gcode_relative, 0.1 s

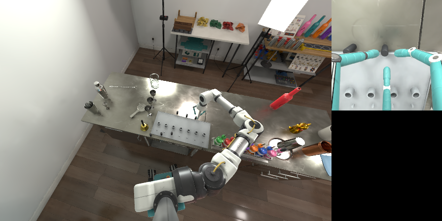R 534 -408 81, -1 0 -100, -82 -57 0, 35, tips 0 -24 199, 21 12 199, -21 12 199. Base. Camera 42 -23 1146, 49 -8 -87, -17 -98 0

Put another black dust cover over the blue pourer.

G91 G1 X0.0 Y0.0 Z0.0 A0.0 B0.0 C0.0 S35.4
